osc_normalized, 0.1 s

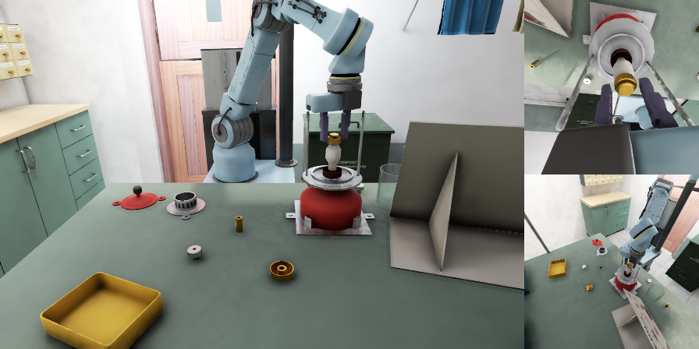R 472 302 202, 1 1 -100, 34 -94 -1, 36. Base. Camera 1184 180 405, -92 -7 -39, -6 100 -3

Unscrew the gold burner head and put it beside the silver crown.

[0.025, -0.001, -0.005, -0.005, 0.001, -0.346, 0.00, 0.000, 0.000, 0.000]
